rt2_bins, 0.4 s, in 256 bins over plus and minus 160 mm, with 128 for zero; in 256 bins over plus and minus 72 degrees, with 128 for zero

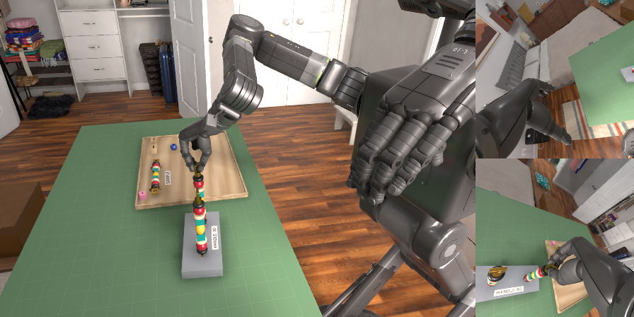R 457 -239 212, 1 -3 -100, 65 -76 3, 1, tips 15 38 124, 24 54 126, 6 54 125, -10 43 56, -22 42 51. L 363 219 439, 0 0 -100, -100 0 0, 96, tips 15 12 123, 21 -106 124, 4 -106 125, -13 -107 122, -28 -104 102. Base. Camera 665 437 643, -37 -78 -51, -91 43 0

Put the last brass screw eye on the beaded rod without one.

0 128 129 130 130 129 165 235 127 121 130 128 133 129 128 132 129 128 128 128 128 128 128 128 128 128 128 128 128 0 128 128 128 128 128 128 128 128 128 128 128 128 128 128 128 128 128 128
